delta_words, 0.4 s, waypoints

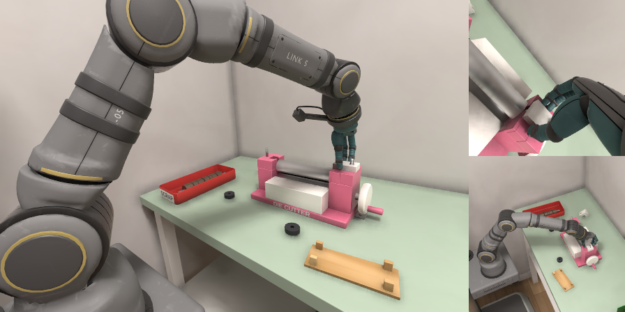R 247 181 499, 2 100 -5, 65 2 76, 36, tips 13 13 105, 17 62 105, 3 62 106. Base. Camera 313, -2 28 96, 100 8 0

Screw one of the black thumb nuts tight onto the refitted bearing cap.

R left 38 up 28 near 19 tipaway 3 ccw 1 open 37t500483500i500520500m500520499 B500500500
